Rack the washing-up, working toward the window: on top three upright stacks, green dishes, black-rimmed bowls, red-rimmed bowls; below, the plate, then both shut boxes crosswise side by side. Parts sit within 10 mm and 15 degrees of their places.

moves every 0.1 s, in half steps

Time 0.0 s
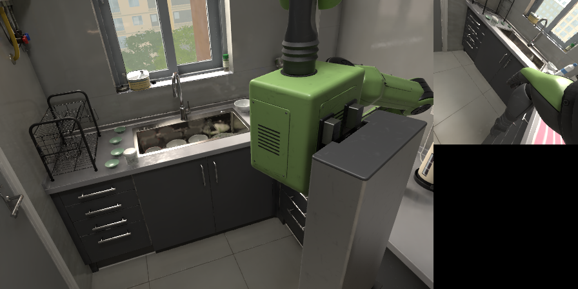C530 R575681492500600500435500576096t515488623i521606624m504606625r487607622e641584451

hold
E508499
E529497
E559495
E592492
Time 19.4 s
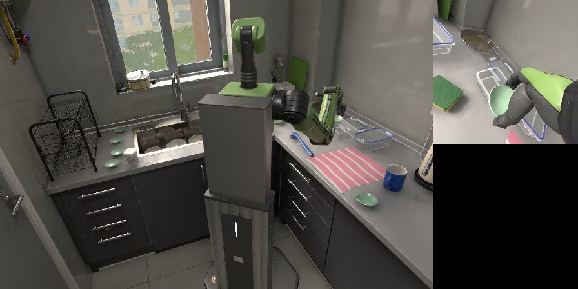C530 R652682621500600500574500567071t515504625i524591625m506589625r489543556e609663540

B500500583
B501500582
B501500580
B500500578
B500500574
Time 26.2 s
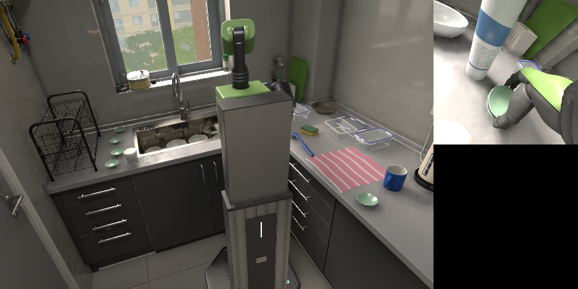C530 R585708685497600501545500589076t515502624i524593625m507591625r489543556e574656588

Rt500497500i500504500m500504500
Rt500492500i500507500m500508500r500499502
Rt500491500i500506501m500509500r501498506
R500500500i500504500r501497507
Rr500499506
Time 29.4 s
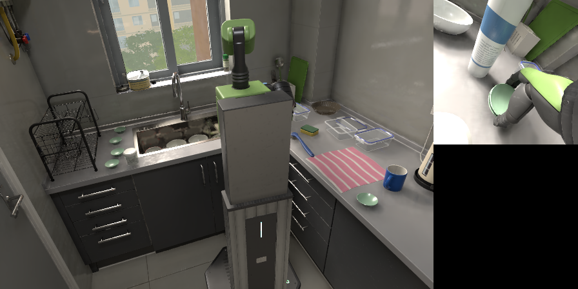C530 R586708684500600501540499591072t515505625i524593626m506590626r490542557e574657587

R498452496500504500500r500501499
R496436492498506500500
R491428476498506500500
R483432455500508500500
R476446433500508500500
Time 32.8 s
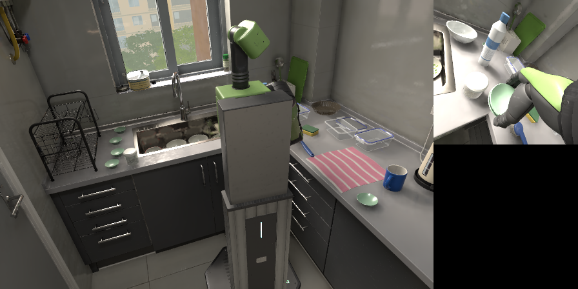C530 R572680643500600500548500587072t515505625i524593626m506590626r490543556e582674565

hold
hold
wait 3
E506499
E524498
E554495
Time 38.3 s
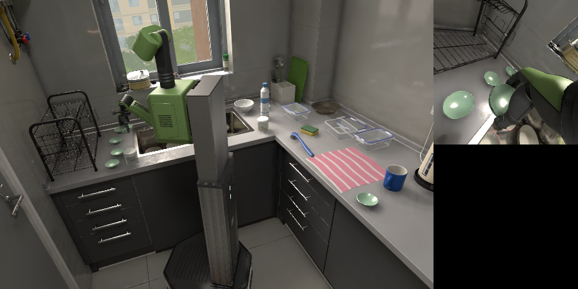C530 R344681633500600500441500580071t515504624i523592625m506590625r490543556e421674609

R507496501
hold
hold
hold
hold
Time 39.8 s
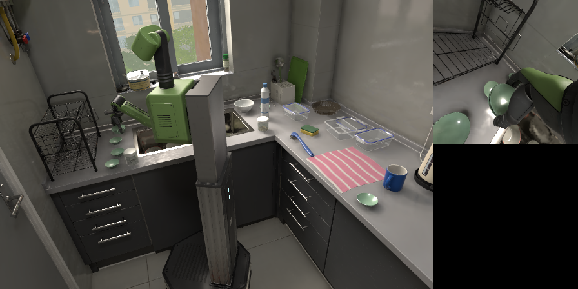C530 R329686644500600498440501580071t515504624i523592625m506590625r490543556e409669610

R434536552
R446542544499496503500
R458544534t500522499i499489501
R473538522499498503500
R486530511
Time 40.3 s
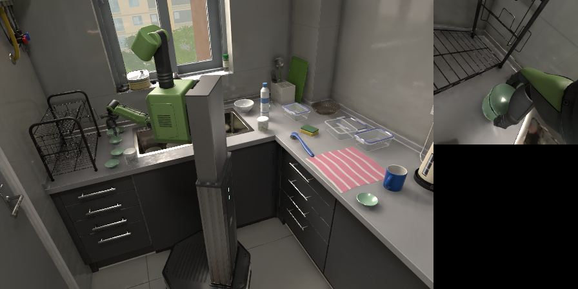C530 R315697654499600496438502579072t515504624i524592626m506590625r490543556e399661610

R495516504501498502500
hold
hold
hold
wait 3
R503498501
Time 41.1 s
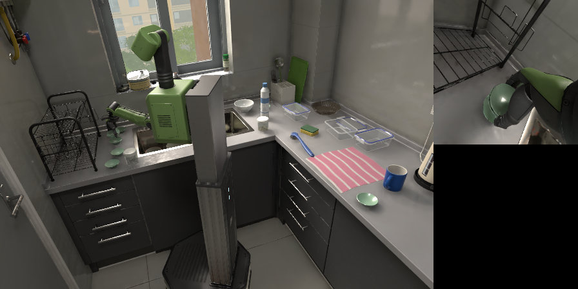C530 R315699655499600497438502578072t514504624i524592626m506590625r490543556e399661610

hold
R501498502
R500498500500500500500
hold
R500504500498502501500
R500518500498504501500
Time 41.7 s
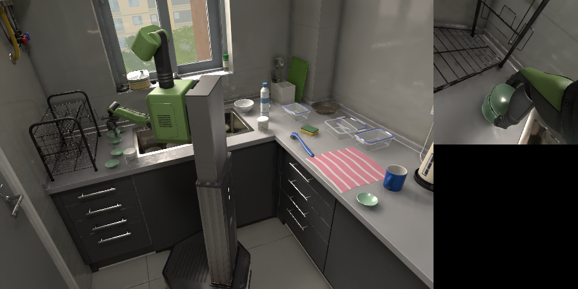C530 R315699655499600497438502579072t514504624i524592626m506590625r490543556e399661610

R500528500496504502500
R499532498
R499528498
R500522500501498502500t502522499m500490499
R500514500
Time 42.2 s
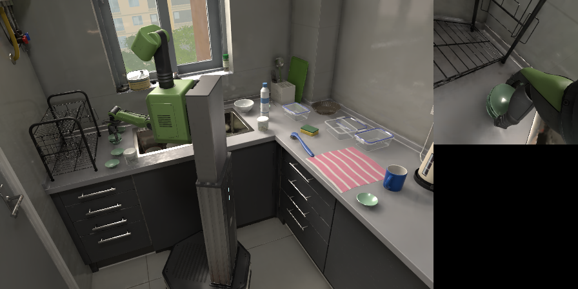C530 R315707655497600495439502579072t514504624i524592626m506590625r490543556e400662610

R500506500
hold
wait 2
Rt501512500i499494500m500495499
R502500499t500501500i500499500m500499500
Rt500499500i500501500m500501500
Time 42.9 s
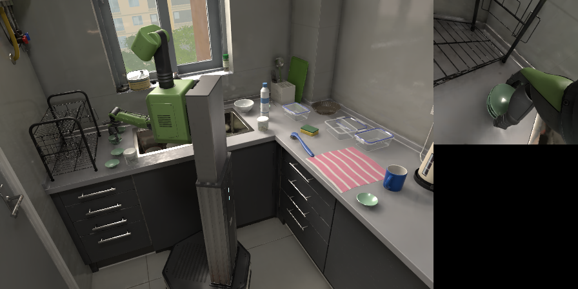C530 R315708655497600495439502579074t515503624i524593625m506590625r490543556e400663609

Rt500498500i500503500m500502500
Rt500497500i500504500m500504500
Rt500492500i500507500m500508500r500499502
Rt500490500m500512500r500499505
Ri500504500m500508500r500498506
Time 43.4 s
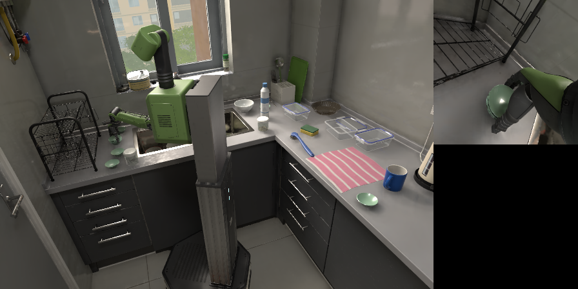C530 R315707655497600495439502579095t515492624i524601625m506602625r490542559e400663609

Rm500503500r500498506
Rr500499505
hold
Rr500500502
R500502500502498499500r500500501
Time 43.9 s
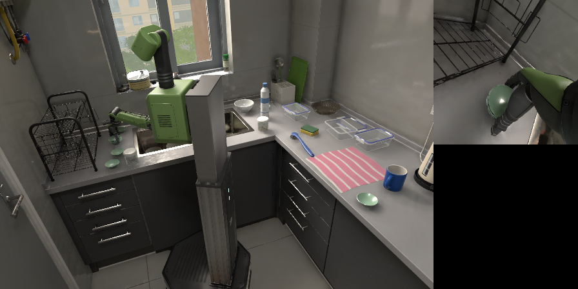C530 R315708655497600495439502579096t515491624i524602625m506603625r490540566e400663609

R500506500504494498500
R501510497503492496500
R501510497503492496500
R500510500505492497500
R500510500505492497500
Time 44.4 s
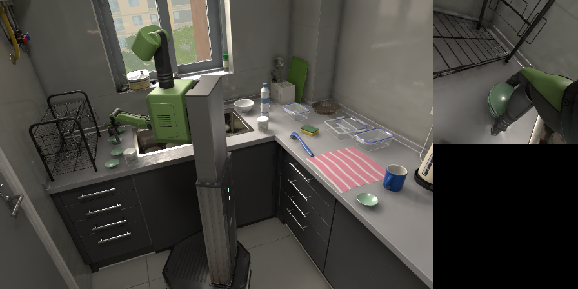C530 R315710655500600499433501574096t515491624i524602625m506603625r490540566e400663609

R501508497504494498500
hold
hold
hold
Rt500508500i500494500m500492500
Rt500513500i500489500m500488500
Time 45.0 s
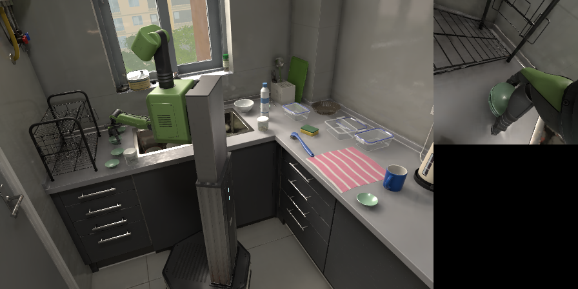C530 R315711655500600500432500573092t515493624i524600626m506601625r490540566e401664609

Rt500512500i500490499m500488500
R500500500t500511500i500490500m501488500
Rt500504500i500499500m501499500
Rt501513501i499497501m500497500r500500498
Rt501522500i499493501m500494499r500500497
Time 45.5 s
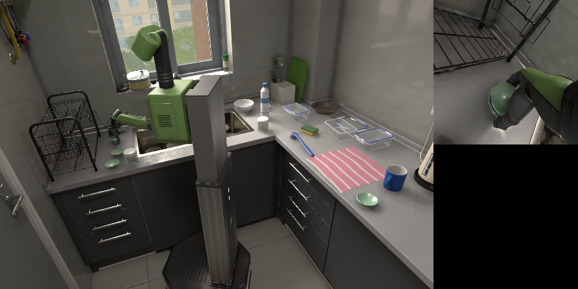C530 R315711655501600500432501573074t515503624i524593625m506591625r490540565e401664609

Rt501523499i499489501m500490499r500500497
Rt501523499i499486501m500488499r500500497
Rr500500497
R500498500r500500497
Rr500501497
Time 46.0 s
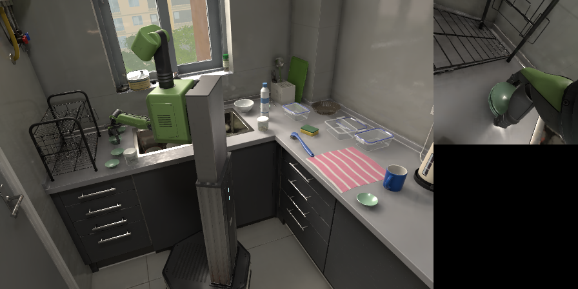C530 R315711655500600500432501573072t515505625i524593626m506591625r490540560e401664609

R500492500
R498482501501500502500m500489499r500501498
R498470501501502502500
R500460500r500501498
R498444501500502500500
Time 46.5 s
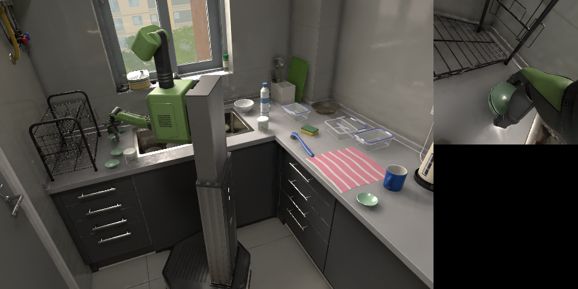C530 R315705655500600500433500574072t515505625i524593626m506591625r490542557e401663609

R497426504500504500500
R491410509500504500500
R485400514
R480396519
R477394520
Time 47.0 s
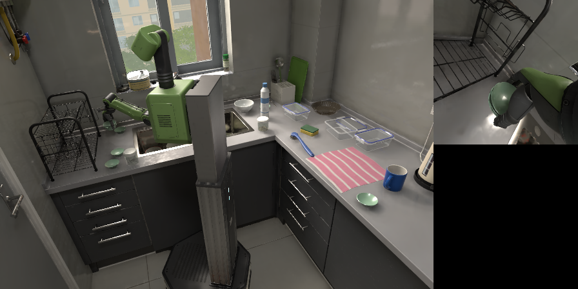C530 R312682658500600501434499575072t515505625i524593626m506591625r490542556e394655613

R475394521499498498500
R473394518499494498500
R473394513500492500500
R470394506500488500500
R463398498498484501500
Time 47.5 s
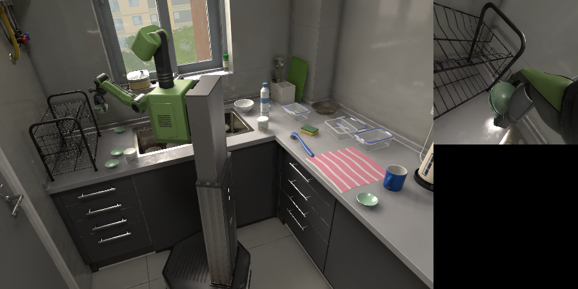C530 R304654662501600500430501571072t515505625i524593626m506591625r490542556e383634616

R455402484498480501500
R448414465500476500500
R440430445500472500500
R437448430500470500500
R439462416503472501500
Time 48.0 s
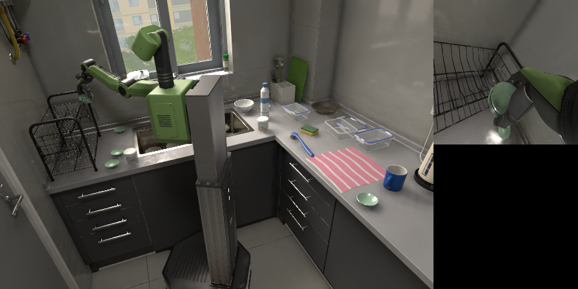C530 R290634652501600499415502553072t515505625i524593626m506591625r490542556e373608610

R446474408503474501500
R453484403501478502500
R460490399501480502500
R466496394500480500500
R473500393500482500500
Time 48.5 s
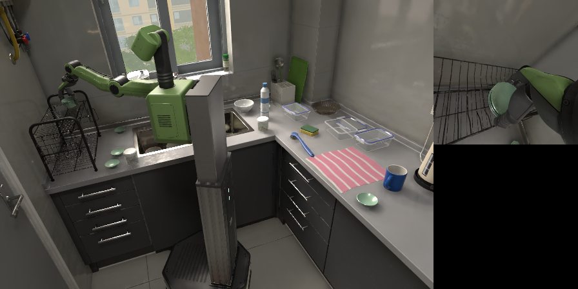C530 R278630626501600501406501534072t515505625i524593626m506591625r490542556e367604597

R481506392500482500500
R487514391500482500500
R490518392498480501500
R494524396498480501500
R497534403499480503500
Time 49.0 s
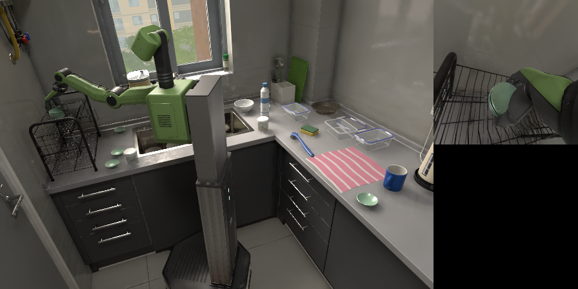C530 R274634597500600501401500517072t515505625i524593626m506591625r490542556e364615584

R500538422498484501500
R502536450500490500500
R501524475500494500500
R501512488
R500502496
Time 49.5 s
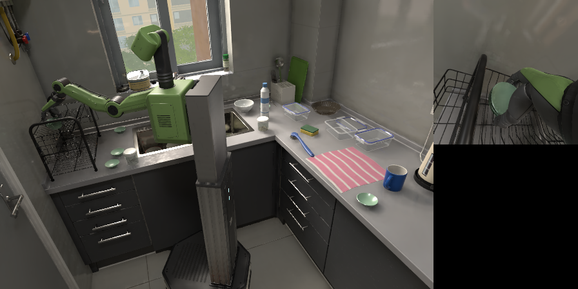C530 R274642586500600500400500508072t515505625i524593626m506591625r490542556e365624578

hold
hold
R499512503497502499500
R495526504497504499500
R495532504
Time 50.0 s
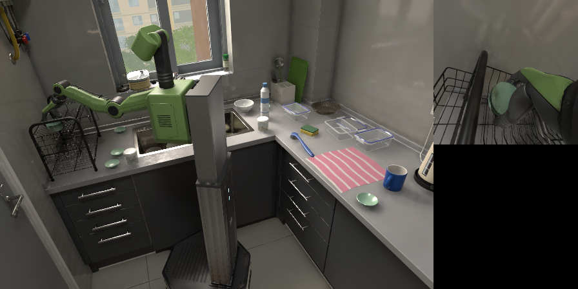C530 R274646586500600499400500510072t515505625i524593626m506591625r490542556e365624579

R496528502
R500522500
R502518499
R502510499
hold
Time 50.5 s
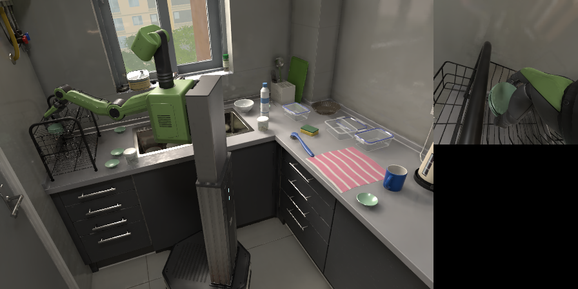C530 R274651586500600499400500510072t515505625i524593626m506591625r490542556e366627578

hold
R500500500t501517499i499490500m500492499r500501500
Rt500506500i500497500m500497500
Rt500499500i500501500m500501500r500499500
Rt500498500i500502500m500502500r500499500
Rt500497500i500503500m500503500
Rt500497500i500504500m500504500
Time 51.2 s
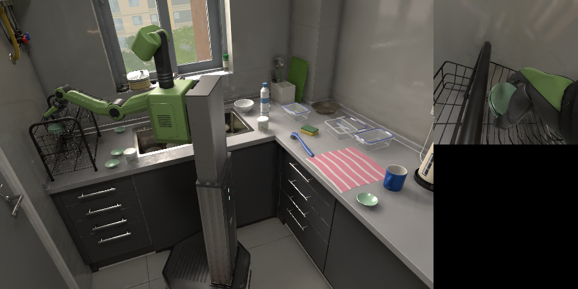C530 R274651586500600499400500510079t515501624i524596625m506594626r490542556e366627579

Rt500490500i500508500m500510500r500499504
Ri500506500m500508500r500499505
Rr500500507
Rr500499506
hold
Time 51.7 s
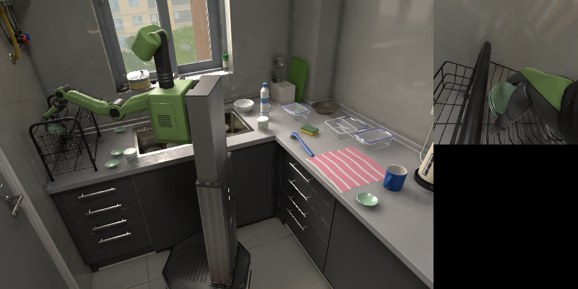C530 R274651586500600499400500510096t515491624i524603625m506602626r490540564e366627579

hold
R500498500r500500501
R500484500
R500466500
R499440498499502498500
R503422501
